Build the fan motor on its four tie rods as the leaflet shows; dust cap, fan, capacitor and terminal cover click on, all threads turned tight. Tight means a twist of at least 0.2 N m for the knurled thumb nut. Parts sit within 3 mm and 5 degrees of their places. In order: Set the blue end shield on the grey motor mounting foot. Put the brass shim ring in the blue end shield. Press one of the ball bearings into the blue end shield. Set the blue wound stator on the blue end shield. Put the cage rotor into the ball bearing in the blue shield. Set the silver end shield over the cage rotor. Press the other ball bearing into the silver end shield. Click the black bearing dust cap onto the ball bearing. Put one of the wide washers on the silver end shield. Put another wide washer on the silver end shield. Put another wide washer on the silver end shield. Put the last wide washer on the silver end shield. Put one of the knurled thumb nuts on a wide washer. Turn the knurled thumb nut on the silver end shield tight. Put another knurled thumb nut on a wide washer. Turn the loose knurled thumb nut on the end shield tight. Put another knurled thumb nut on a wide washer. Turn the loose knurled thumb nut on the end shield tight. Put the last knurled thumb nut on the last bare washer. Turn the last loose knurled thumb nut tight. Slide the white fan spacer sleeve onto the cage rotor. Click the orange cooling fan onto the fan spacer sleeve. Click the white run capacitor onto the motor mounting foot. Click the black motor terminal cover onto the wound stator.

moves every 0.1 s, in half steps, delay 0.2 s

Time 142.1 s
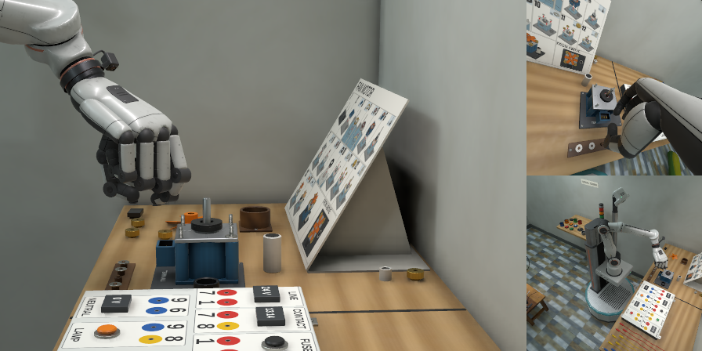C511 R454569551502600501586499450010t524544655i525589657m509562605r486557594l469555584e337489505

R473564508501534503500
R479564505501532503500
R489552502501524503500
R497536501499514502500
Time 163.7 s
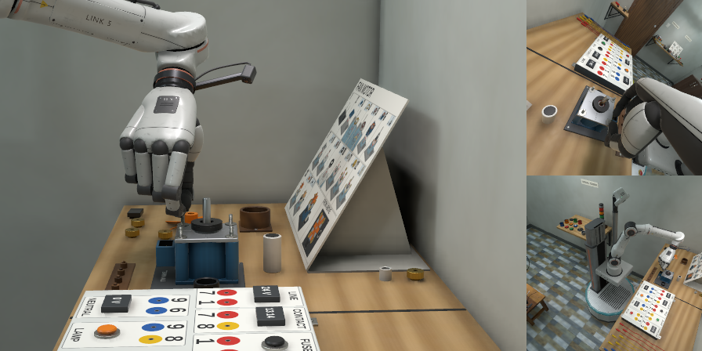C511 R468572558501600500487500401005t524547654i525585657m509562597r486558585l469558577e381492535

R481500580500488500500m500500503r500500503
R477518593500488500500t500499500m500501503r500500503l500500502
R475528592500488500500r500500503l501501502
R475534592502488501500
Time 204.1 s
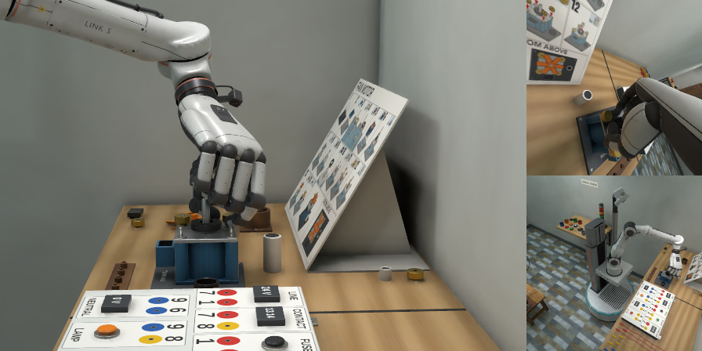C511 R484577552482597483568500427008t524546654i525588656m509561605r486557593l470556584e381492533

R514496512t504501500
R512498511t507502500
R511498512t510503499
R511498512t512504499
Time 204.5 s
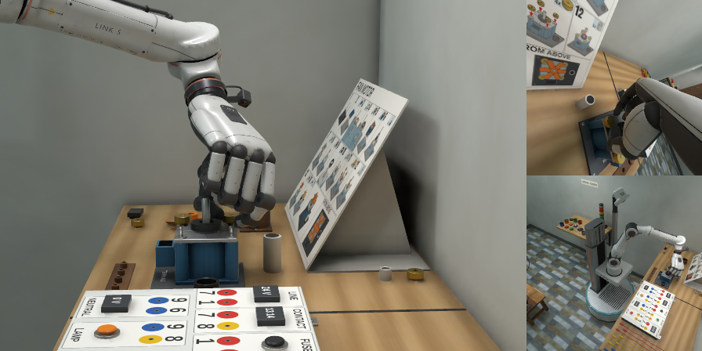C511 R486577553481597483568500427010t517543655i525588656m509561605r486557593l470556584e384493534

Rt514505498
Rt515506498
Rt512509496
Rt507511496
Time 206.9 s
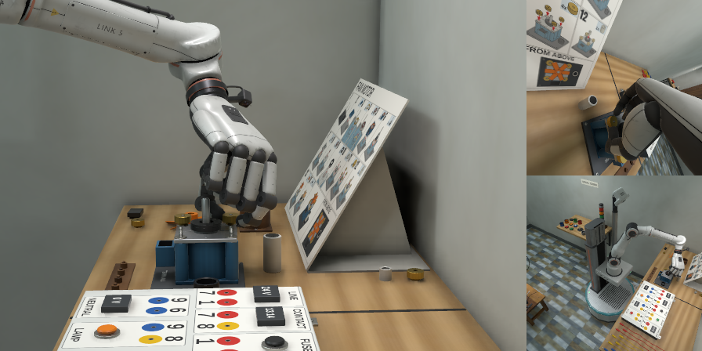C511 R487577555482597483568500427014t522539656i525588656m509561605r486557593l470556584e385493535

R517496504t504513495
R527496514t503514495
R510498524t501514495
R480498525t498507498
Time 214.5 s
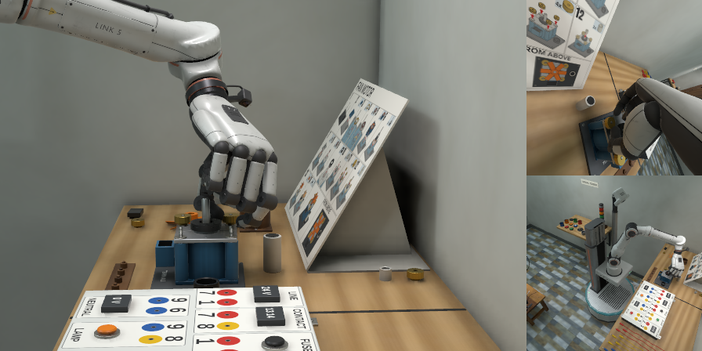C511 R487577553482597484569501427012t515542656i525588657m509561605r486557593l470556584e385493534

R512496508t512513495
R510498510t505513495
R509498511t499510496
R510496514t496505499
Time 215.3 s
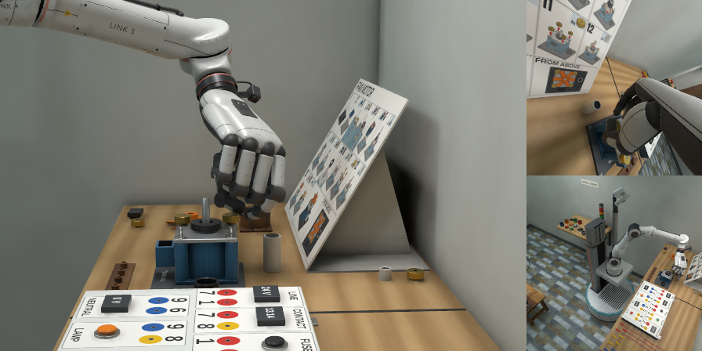C511 R490574559482597483568500427003t529550653i525588657m509561605r486557593l470556584e389495538

R472480534502498497500
R460492555503498495500t500499500
R447504570505498496500
R441512578506498495500
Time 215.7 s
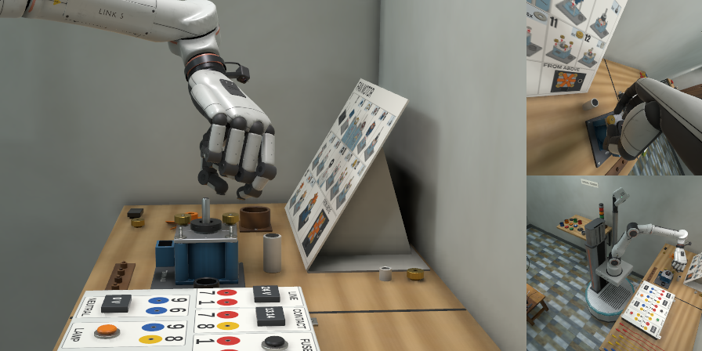C511 R485568565484597484569500427014t524541655i524592657m509561605r486557593l470556584e385494537

R439514582506496495500
R439516582506496495500
R439518582508498496500
R440520583508498496500
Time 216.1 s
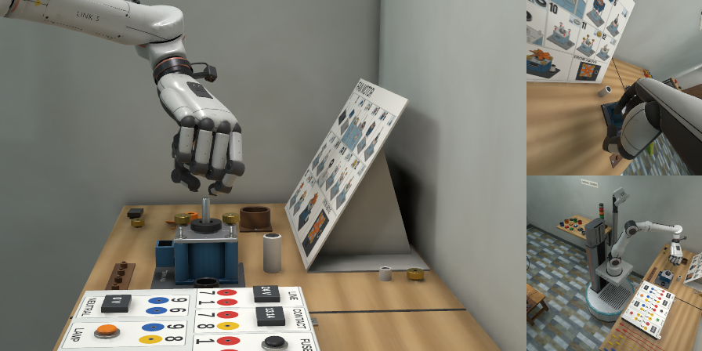C511 R475571580488598487570499428015t525541655i524592657m509561605r486557593l470556584e380493540

R440522583508496496500
R441522581508496496500
R440524580508498496500
R441524581509498494500
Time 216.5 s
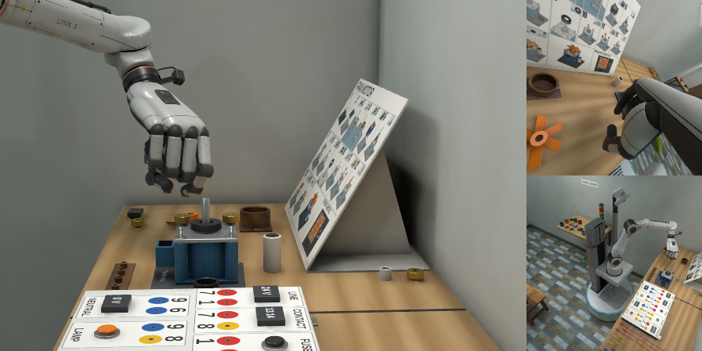C511 R460576601493599492572499430015t525541655i524592657m509561605r486557593l470556584e376493544

R441526581511496495500
R442528579509496497500
R448530571508498496500
R457530558507498497500
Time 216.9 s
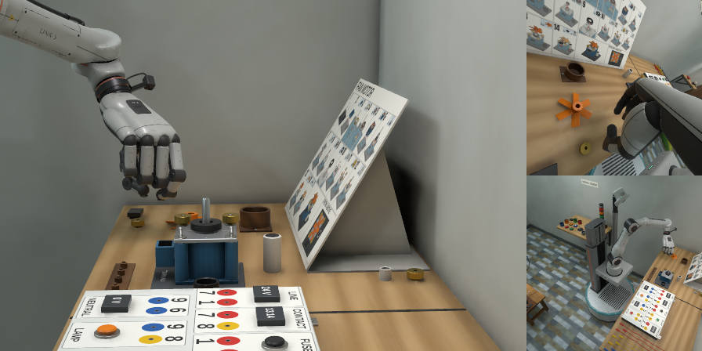C511 R448581619498600497573499432015t525541655i524592657m509561605r486557593l470556584e374494550

R473528535506498499500
R490524515
R499514502
hold
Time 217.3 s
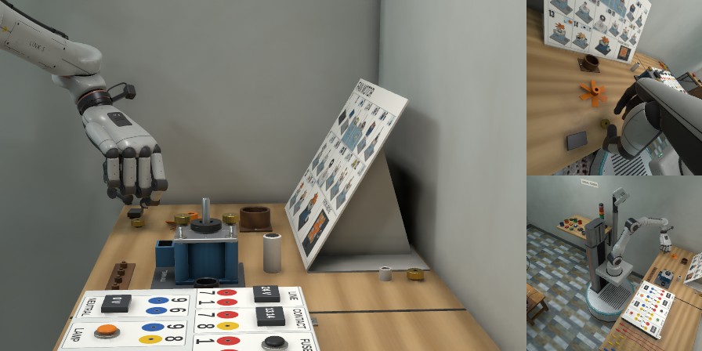C511 R440588630500600500574500433015t525541655i524592657m509561605r486557593l470556584e372497556

hold
hold
hold
hold
R498510499
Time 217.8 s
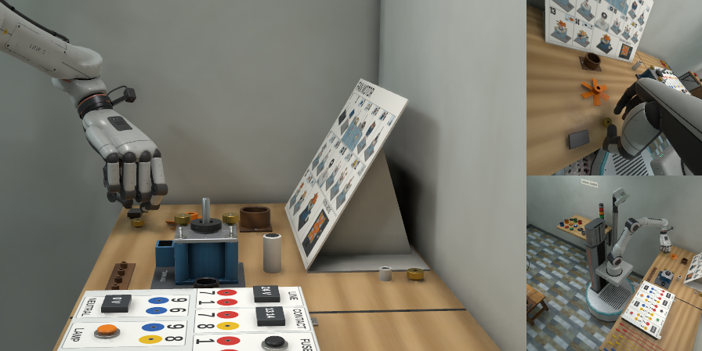C511 R440589630500600501574501433015t525541655i524592657m509561605r486557593l470556584e373497557

R498522499501500498500
R501526498
R501520498
R499512497
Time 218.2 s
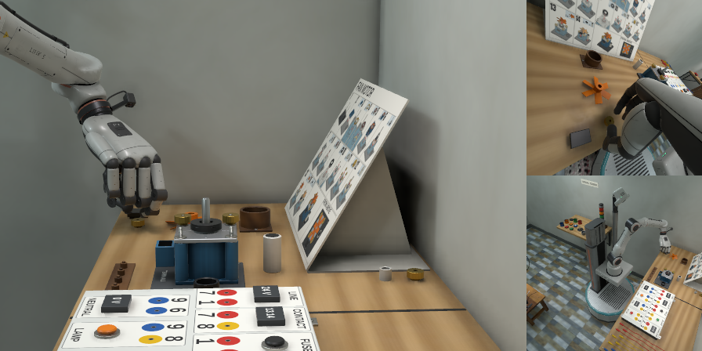C511 R440593630500600501574500433015t525541655i524592657m509561605r486557593l470556584e373498557

hold
hold
Rt500504500i501497500
Rt500506500i501495500
Ri501495500
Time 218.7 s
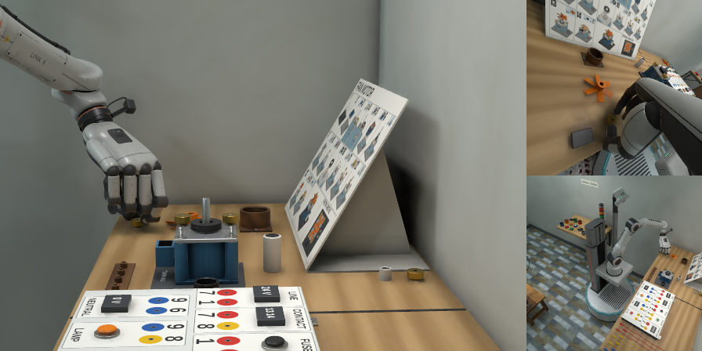C511 R440595630501600501574500433015t525541655i524592657m509561605r486557593l470556584e373498558

Ri500495500
Rt500502500i500495500
Rt500502500i501495500
Rt500499499i500498499
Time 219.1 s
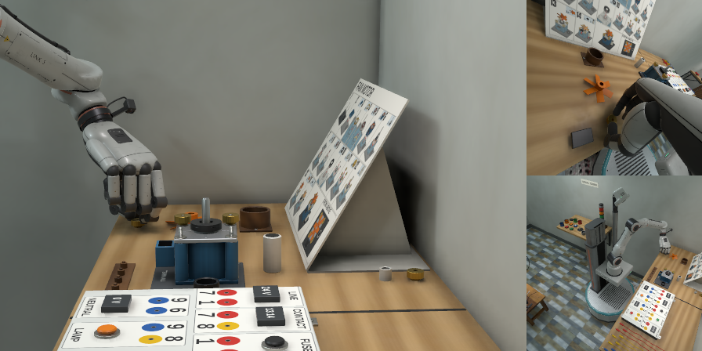C511 R440595630501600501574500433007t525546655i525587657m509561605r486557593l470556584e373498558

Rt500503497i500496497m500500498r500500498l500500498
Rt501507496i501493496m500500495r500500496l500500496
Rt501509496i501493496r500500496l501500496
Rt501510496i501491496m500500495r500500496l501501496
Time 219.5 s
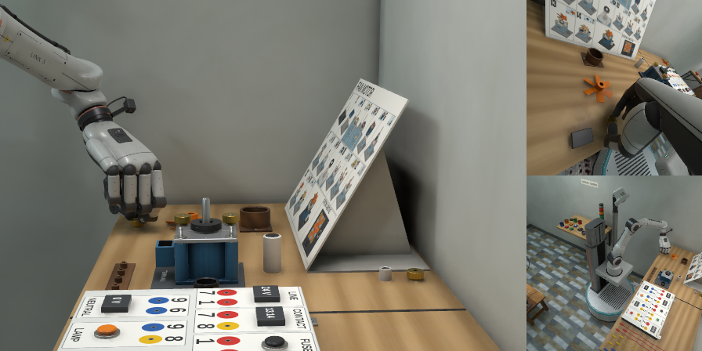C511 R440595630501600501574500433005t524546655i525584656m509561604r486557593l470556584e373498558

R501496498t501509497i501493497m500500496r500500496l501501496
R501490498t501506498i501495498m500500496r500501496
R501478496t501505498i501496498m500500496r500501496l500501497
R501468488m500500496r499501496l500501497
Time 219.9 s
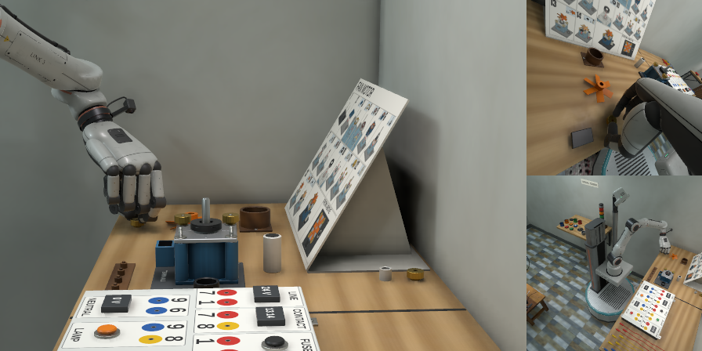C511 R440595630501600501574500433005t524546654i525584656m509562598r486557588l470557579e373498558

R508460467m500501496l500501497
R517458441r499502498l500501498
R524456419m500502498
R528460407i500495498r500502498
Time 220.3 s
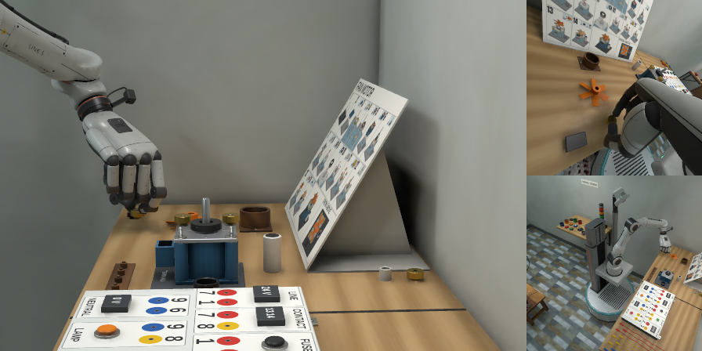C511 R440590629501600501574500433005t525546655i526584657m509562593r486558583l470558575e372496554

R530460401498500499500t501506498i501494498m500501499r500502498l500500499
R529462398t500507497i501493497m500500499
R530464397t501508497
R531464400t501509496i502492496m500500499
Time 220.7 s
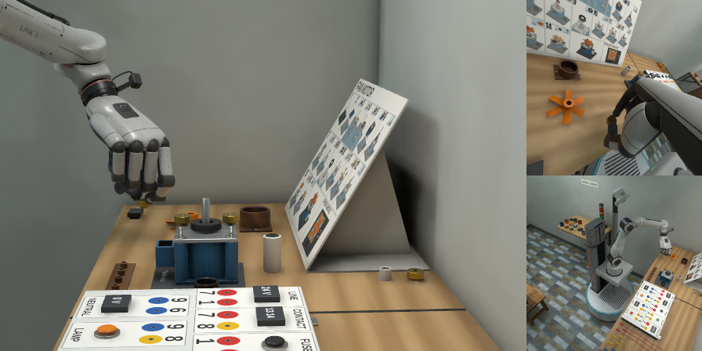C511 R447580608501600502574501433006t525546655i525584657m509564590r486560580l469559573e368490539

R532464398t501510496i502491496
R530466397
R530468397
R529470398
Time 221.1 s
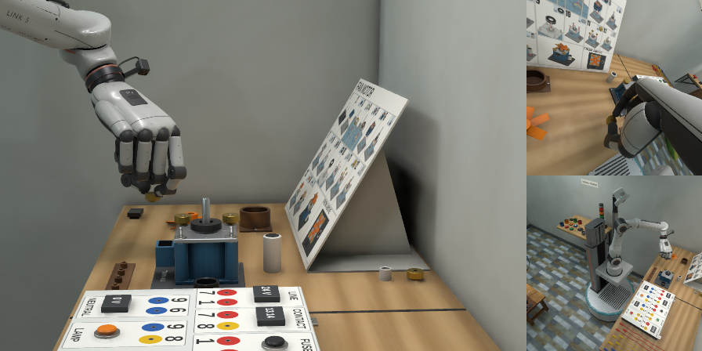C511 R454573587501600502574501433006t524546655i526584657m509564589r486561580l469559573e362487525

R530470397
R533472394
R533478394
R530488397
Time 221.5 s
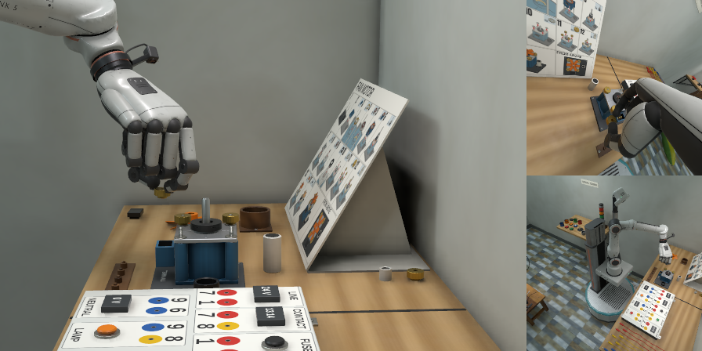C511 R461566565501600502574501433006t524546655i526584657m509564589r486561580l469559573e354486516

R527502412
R521516432
R513528460
R506530485
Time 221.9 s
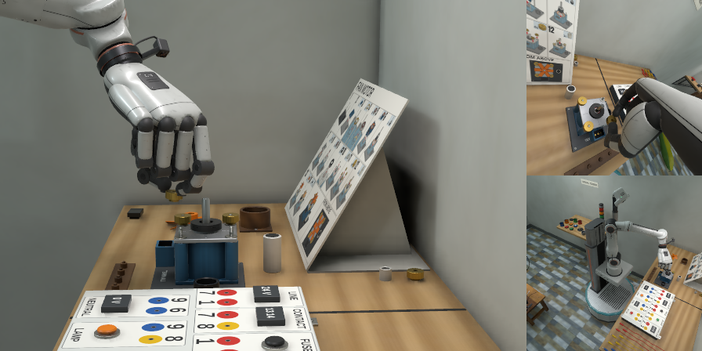C511 R467564544500600502574501433006t524547655i526584657m509564589r486561580l469559573e348487514

R501520498
hold
hold
hold
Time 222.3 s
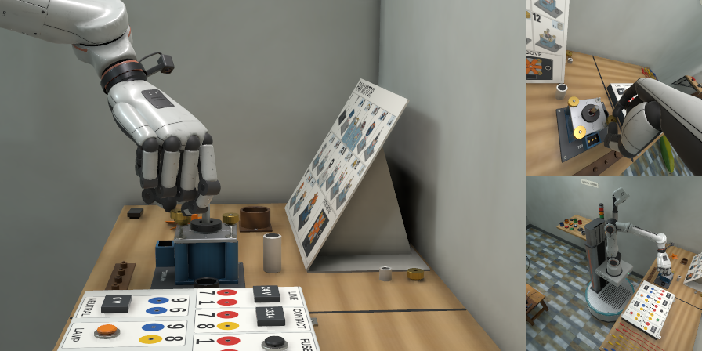C511 R469569539501600501574500433006t524547655i526584657m509564589r486561580l469559573e348487514

hold
R499506497
R499514497
R499518497
R499514497
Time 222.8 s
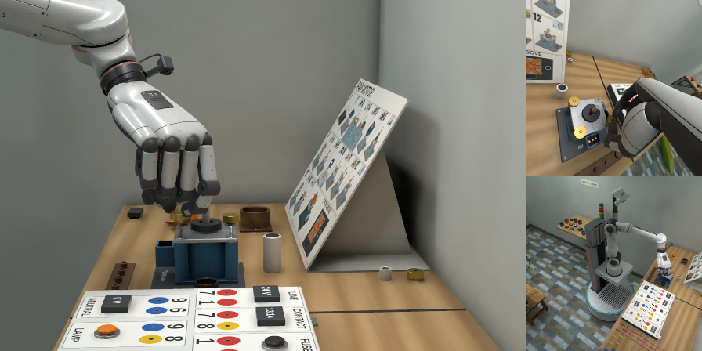C511 R469570538501600501574499433006t524547655i526584657m509564589r486561580l469559573e348487514

R498516499
R498514499
hold
hold
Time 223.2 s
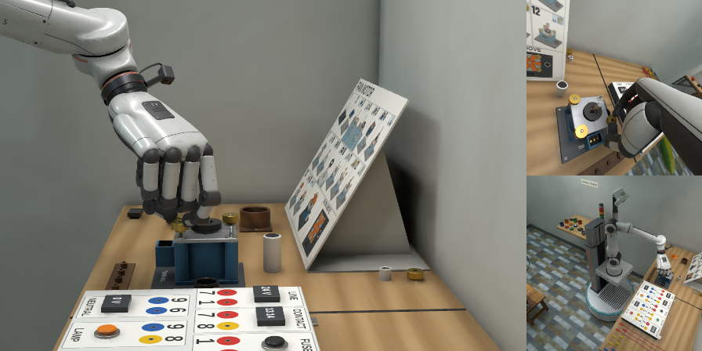C511 R469573538501600501574499433006t524547655i526584657m509564589r486561580l469559573e349487515

Rt501505498i500495498
Rt499500500i500499500
R498502499t500499500i500501500
Rt500498500i500502500
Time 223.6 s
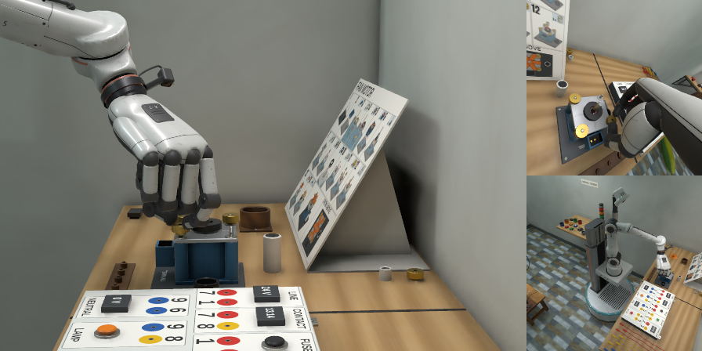C511 R469574538502600501574499433006t524547655i526584657m509564589r486561580l469559573e349487515

R498500499t500497500i500503500
Rt500497500i500504500
R500502500t500497500i499506500m500499506r500499502l500499502
R499508502i499504500m500499508r500497509l501497508
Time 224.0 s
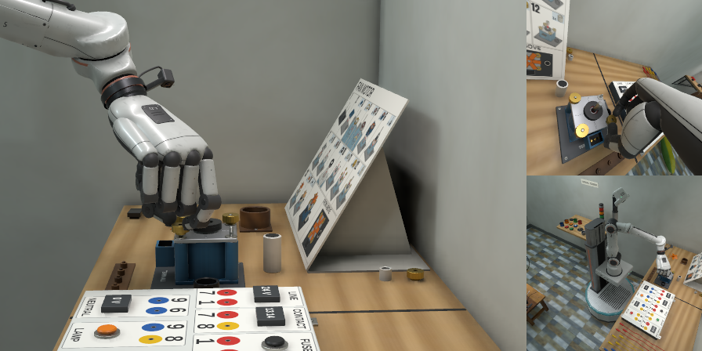C511 R469574538501600501574499433009t524545655i526586657m509564589r486561580l469559573e349487515

R499514502t500499500m500500508r500499507l500499506
R499516502t500503500i500497500m499499511r500498510l501498509
R494510505t500506499i500496499m499499508r500499506l501499505
R485504507t500503500i500498500r500499505l501499504
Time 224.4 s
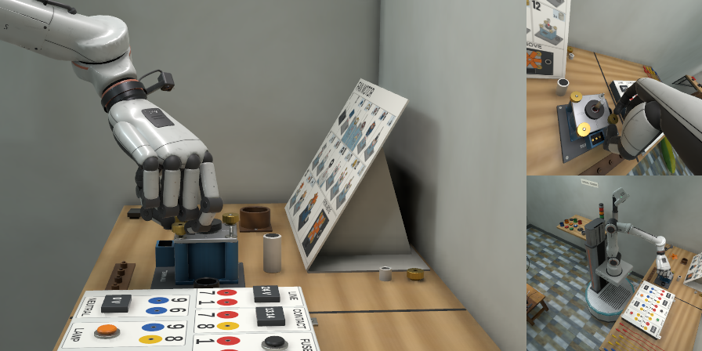C511 R469576539501600501574499433014t524542655i525591657m509563597r486558587l469556579e349487515

R473500493t501504499i501495498m500501500r499500500l501500500
R467500477t501507497i502488495m500500496r500500496l501501497
R491500467t501513494i503482492m500500495
R526498469t500496501i500500501m500500503r500500502l500500502
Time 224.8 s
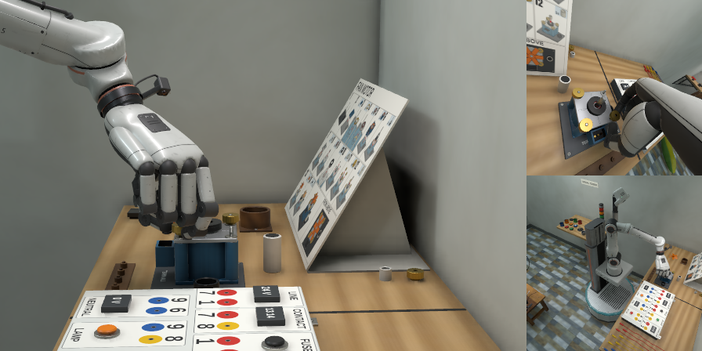C511 R467577539501600500574499433009t524547654i524592658m509562605r486557593l470555584e348487514

R551500504m500500503r500500503l500500503
R554498545t500491504m500500503r500500503l500500502
R525498559t505499501i499502500m500500501
R486498541t508507499
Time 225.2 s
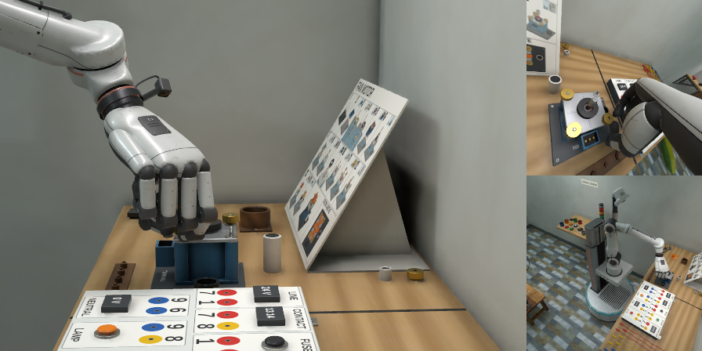C511 R468578534501600501574500433002t523549652i526583655m509562603r486557592l470556583e349487515

R450500495t502503499m500500501
R444498454t500501500
R472502439
R515500457t499500500i501493498
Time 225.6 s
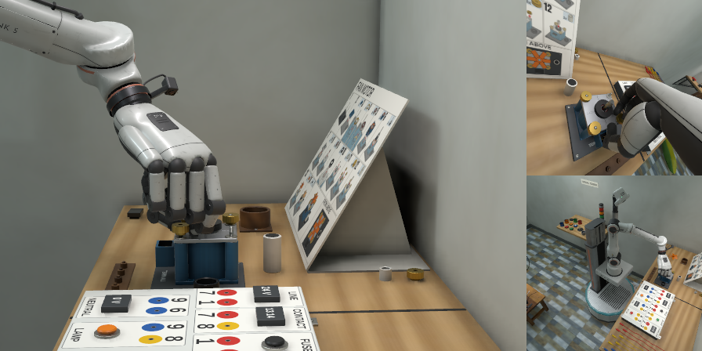C511 R470577543501600500574499433010t526544655i525589657m509562605r486557593l470556584e351487515

R549500503i500498500
R554500545
R522498559t504503499
R486498541t506509498
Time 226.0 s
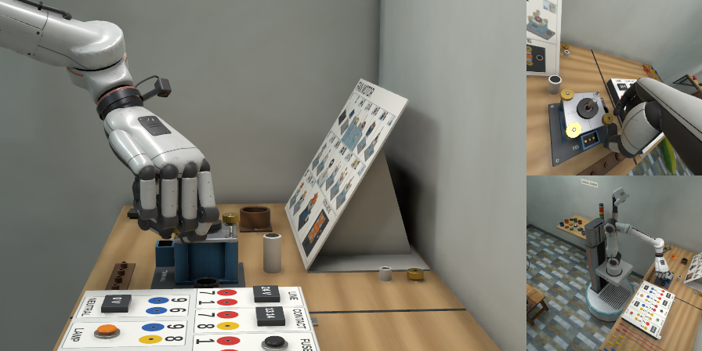C511 R468578534501600501574500433009t524545655i525588657m509561605r486557593l470556584e349487515

R450498495
R444498451t500501500
R472502439i500495498
R514500459t499499500i501493497
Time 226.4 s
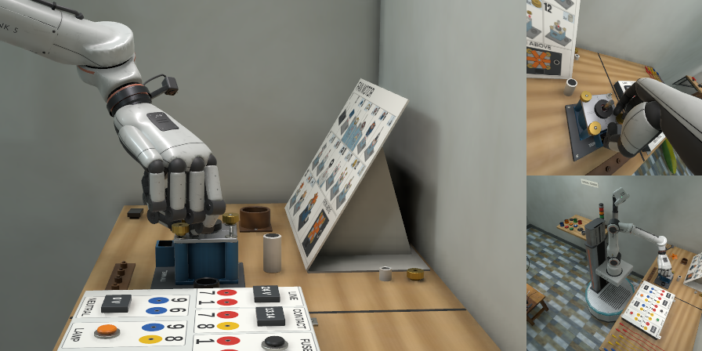C511 R469577542502600500574498433010t525546655i525593659m509562605r486557593l470556584e351487515

R550500505i500499499
R554500545
R523498558
R486500541t507509498
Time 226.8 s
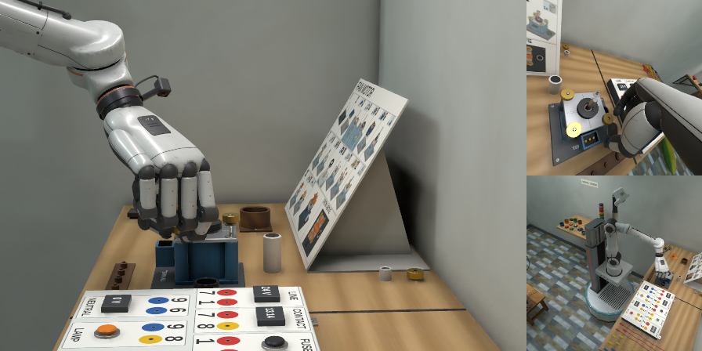C511 R470578535501600501574500433011t520543655i525588656m509561605r486557593l470556584e349487515

R450500495t502504499
R444498451t500501500
R472500439
R514498459i501493498
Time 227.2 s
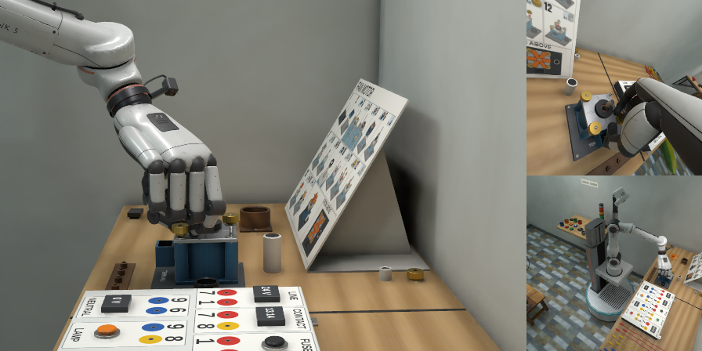C511 R469577542502600500574499433010t525546654i525593658m509562605r486557593l470556584e351487515

R548500504t500499500i500498500
R554500545
R523498558
R486500541t506509498
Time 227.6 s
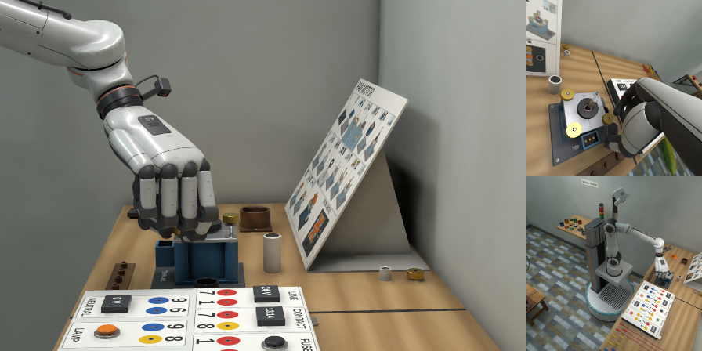C511 R470578535501600501574500433011t520543655i525588657m509561605r486557593l470556584e349487515

R450500495t502504499
R443498453t500501500
R472502439
R515500457t499499500i501493497
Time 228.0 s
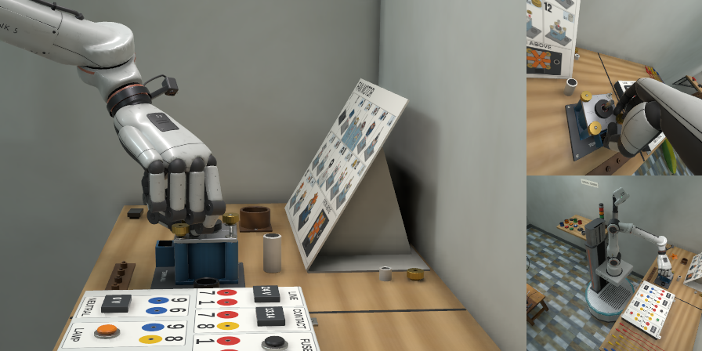C511 R469577542502600500574498433010t525546655i525593658m509562605r486557593l470556584e351487515

R549500503i501498499
R554500545i500500499
R522498559i500501500
R486498541t508509498
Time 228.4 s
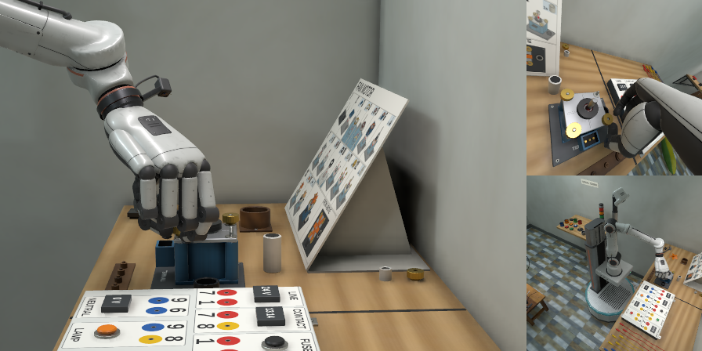C511 R470578535501600501574500433010t520543655i525588656m509561605r486557594l470556584e349487515

R450500495t503504499
R445498452t500501500
R472502439i500495499
R514500459t499499500i500493498
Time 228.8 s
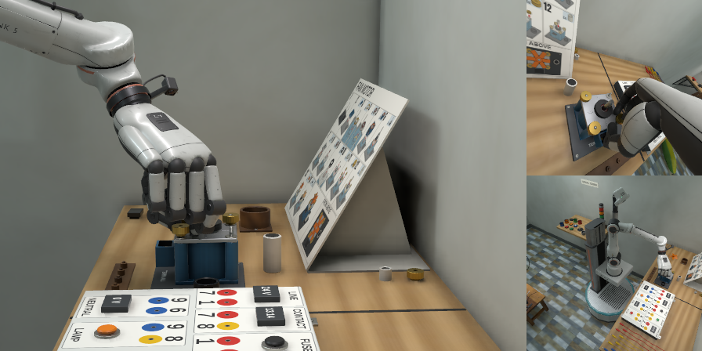C511 R469577542502600500574499433010t525546654i525593658m509562605r486557593l470556584e351487515

R550500505i500498500
R556500546
R523498558
R484500540t507509498
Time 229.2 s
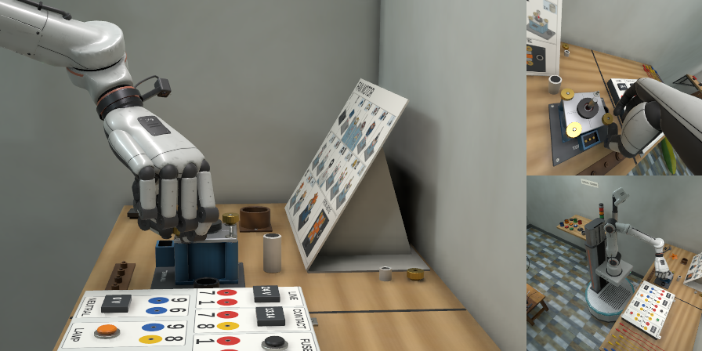C511 R470578535501600501574500433011t520543655i525588657m509561605r486557594l470556584e349487515

R450498495t502504499
R443498453t500501500
R472502439i500495498
R514500459t499499500i500493497
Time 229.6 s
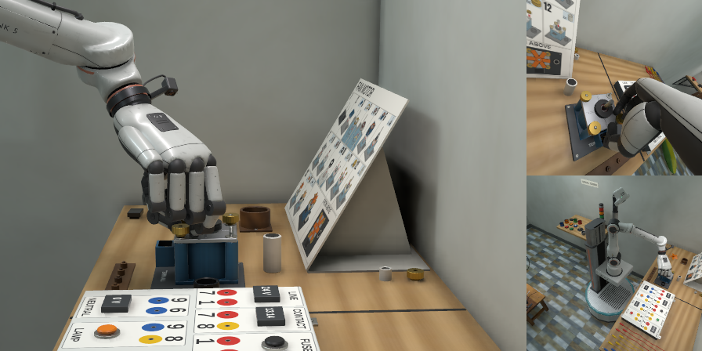C511 R470578543501600500574499433009t525545654i525589657m509561605r486557594l470556584e351487515

R551500504i500498499
R556500542i500499500
R529498547i500501500
R501500527t508510498
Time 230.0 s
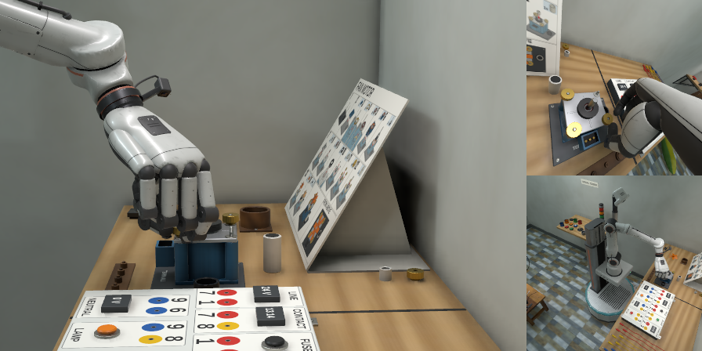C511 R468577534501600501574500433008t524545655i525588656m509561605r486557594l470556584e349487515

R487500508t504506498
Rt501501500
Rt499499500i500499500
hold
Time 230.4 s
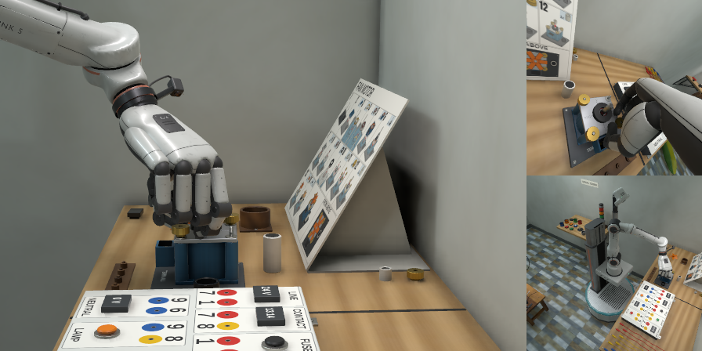C511 R472578542501600500574499433007t526546654i525589656m509562605r486557594l470556584e354486517

R500498500t499499500
R493498510
R483498515502500501500
R463498487
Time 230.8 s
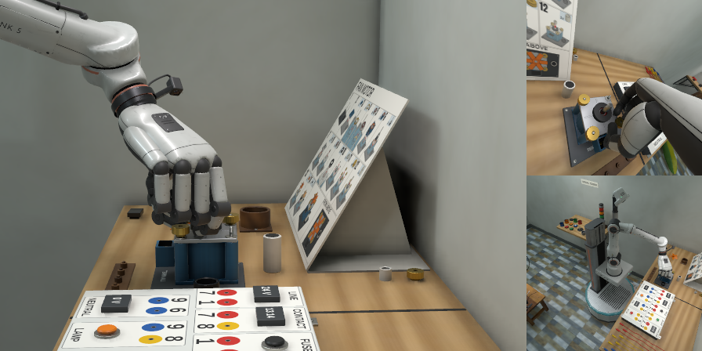C511 R472578542501600501574499433008t525545654i525588656m509562605r486557594l470556584e353486517

R452498450
R473502437501502503500
R514500459i501493498
R549500503i500498499
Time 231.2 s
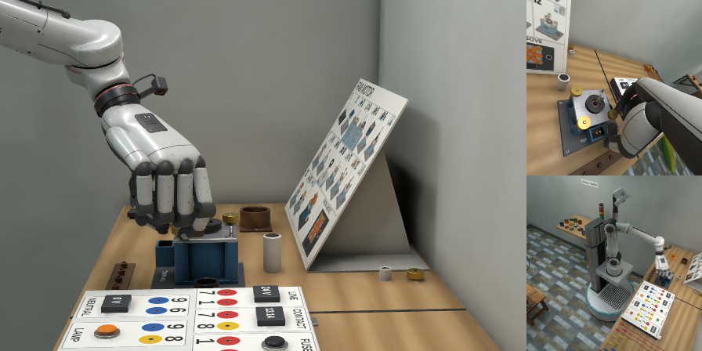C511 R466577539501600501574500433011t525545654i524593658m509562605r486557594l470556584e347487514

R554500545i499500500
R523498558
R484500540t506509498
R451498493
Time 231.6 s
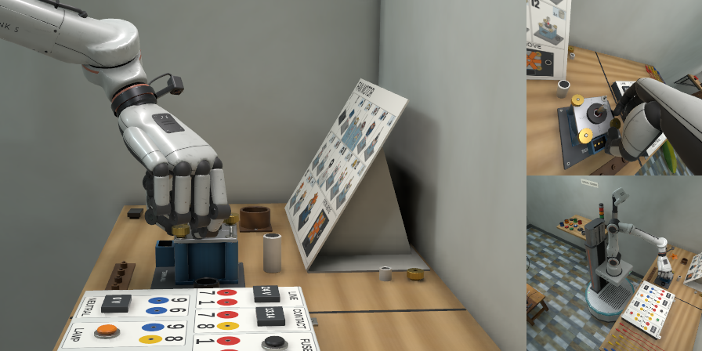C511 R473577540500600501574501433013t522540656i525588656m509562605r486557594l470556584e353486517

R443498453t500501500
R472502439i501495498
R515500457i501493498
R551498504i500498499
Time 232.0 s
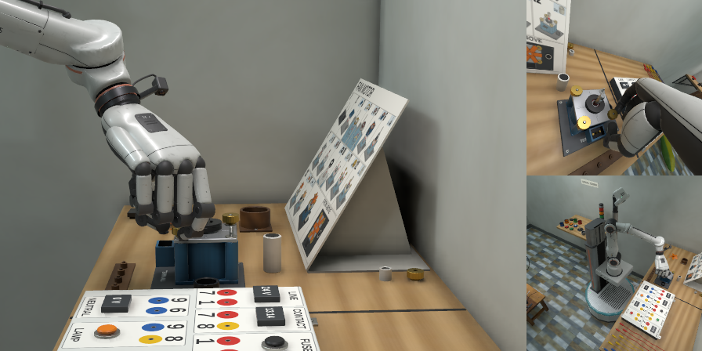C511 R465578537500600501574501433009t525546654i524591657m509561605r486557594l470556584e348487514

R554500545t500499500
R523500558
R486500541t507509498
R450498495t502504499
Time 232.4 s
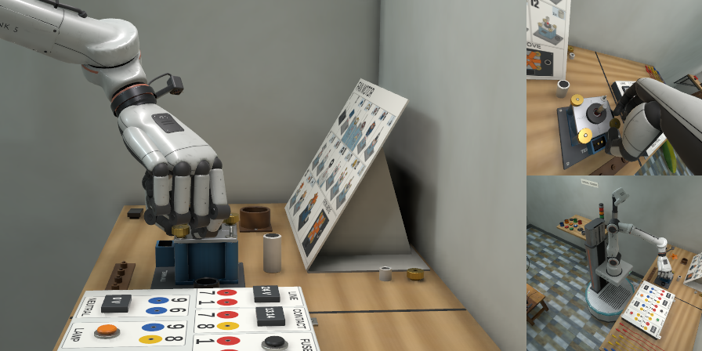C511 R473577540500600501574501433014t522540656i525588656m509561605r486557594l470556584e353486517

R444498454t500501500
R472502439i500496499
R514500459t499499500i501494498
R548498504i500498500
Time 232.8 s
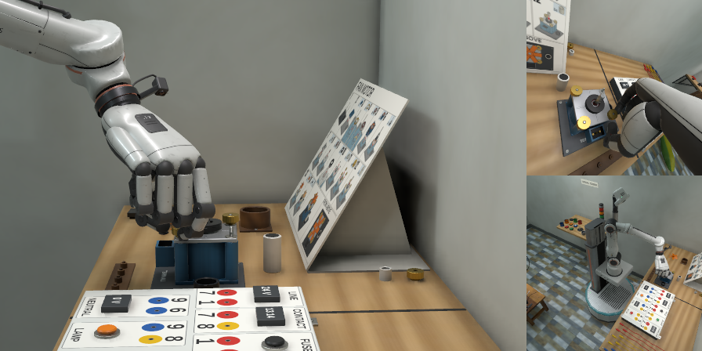C511 R466577539500600501574500433010t525546654i524593658m509562605r486557594l470556584e348487514

R554500545i500499500
R524500556
R487500540t506509498
R451498493
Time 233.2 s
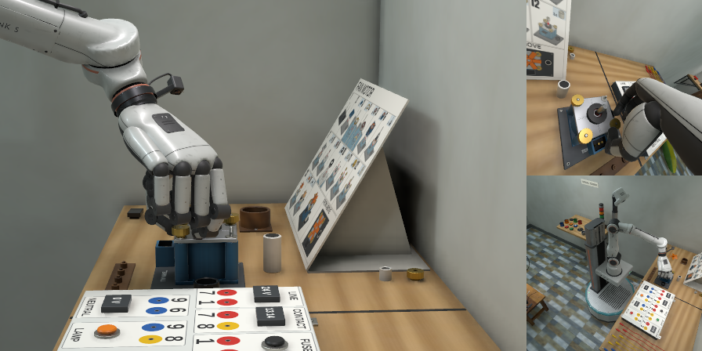C511 R473577540500600501574501433014t522540656i525588657m509561605r486557594l470556584e353486517

R443498453t500501500
R471502441
R508500457i501494498
R527498485t500499500i500498499
